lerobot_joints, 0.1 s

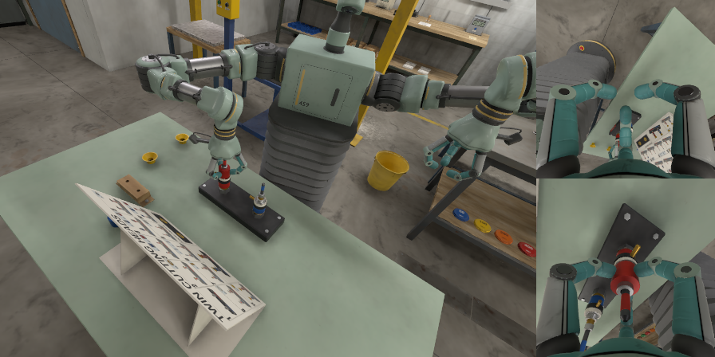R joints 85 50 -83 127 -130 115 57, 396 -214 113, 1 0 -100, -95 32 -1, 29, tips 0 -23 132, 20 9 132, -19 14 132. L joints 141 67 -112 119 -107 130 45, 344 349 315, 0 -1 -100, 76 65 -1, 29, tips 0 22 133, 19 -11 132, -20 -11 132. Torso joints 346. Base. Camera 924 16 685, -70 -11 -71, -29 95 13
{"right_j1.pos": 85.1, "right_j2.pos": 50.1, "right_j3.pos": -83.3, "right_j4.pos": 127.1, "right_j5.pos": -129.7, "right_j6.pos": 115.2, "right_j7.pos": 57.5, "right_grip.pos": 21, "right_thumb_x.pos": 0.0, "right_thumb_y.pos": -22.7, "right_thumb_z.pos": 131.8, "right_index_x.pos": 20.0, "right_index_y.pos": 9.3, "right_index_z.pos": 131.9, "right_middle_x.pos": -19.0, "right_middle_y.pos": 13.6, "right_middle_z.pos": 132.0, "left_j1.pos": 141.4, "left_j2.pos": 67.2, "left_j3.pos": -111.9, "left_j4.pos": 119.0, "left_j5.pos": -107.4, "left_j6.pos": 129.7, "left_j7.pos": 45.3, "left_grip.pos": 20, "left_thumb_x.pos": 0.0, "left_thumb_y.pos": 22.3, "left_thumb_z.pos": 132.7, "left_index_x.pos": 19.4, "left_index_y.pos": -11.1, "left_index_z.pos": 132.3, "left_middle_x.pos": -19.7, "left_middle_y.pos": -11.3, "left_middle_z.pos": 132.1, "t1.pos": 345.7, "forward.pos": 0.0, "left.pos": 0.0, "turn_left.pos": 0.0}

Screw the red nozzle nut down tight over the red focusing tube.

{"right_j1.pos": 85.1, "right_j2.pos": 49.7, "right_j3.pos": -83.1, "right_j4.pos": 126.6, "right_j5.pos": -129.4, "right_j6.pos": 115.7, "right_j7.pos": 58.5, "right_grip.pos": 10, "right_thumb_x.pos": 0.0, "right_thumb_y.pos": -8.4, "right_thumb_z.pos": 123.2, "right_index_x.pos": -1.4, "right_index_y.pos": 0.7, "right_index_z.pos": 116.9, "right_middle_x.pos": 0.3, "right_middle_y.pos": -0.7, "right_middle_z.pos": 116.0, "left_j1.pos": 141.4, "left_j2.pos": 67.3, "left_j3.pos": -111.9, "left_j4.pos": 119.0, "left_j5.pos": -107.4, "left_j6.pos": 129.7, "left_j7.pos": 45.2, "left_grip.pos": 20, "left_thumb_x.pos": 0.0, "left_thumb_y.pos": 22.2, "left_thumb_z.pos": 132.7, "left_index_x.pos": 19.5, "left_index_y.pos": -11.2, "left_index_z.pos": 132.3, "left_middle_x.pos": -19.9, "left_middle_y.pos": -10.8, "left_middle_z.pos": 132.2, "t1.pos": 345.8, "forward.pos": 0.0, "left.pos": 0.0, "turn_left.pos": 0.0}
